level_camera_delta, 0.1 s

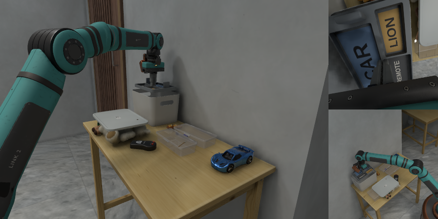R -59 175 1082, -3 100 4, -84 0 -54, 2. Base. Camera 370, 0 28 96, 100 -1 0

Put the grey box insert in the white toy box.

R499511505501500500498 B500500500
